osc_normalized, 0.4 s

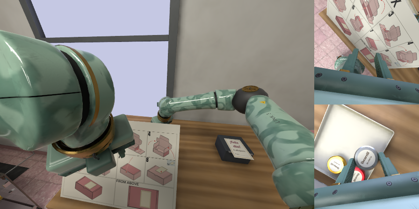R 610 -287 71, 38 1 -93, 4 -100 0, 57. L 373 -26 263, 39 -8 -92, 1 -100 10, 40. Base. Camera 175 -43 484, 79 -42 -44, -47 -88 0

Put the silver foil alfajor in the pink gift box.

[-0.007, -0.006, 0.015, 0.000, 0.000, 0.000, 0.00, 0.000, 0.000, 0.000, 0.000, 0.000, 0.000, 0.28, -0.001, 0.000, -0.001]
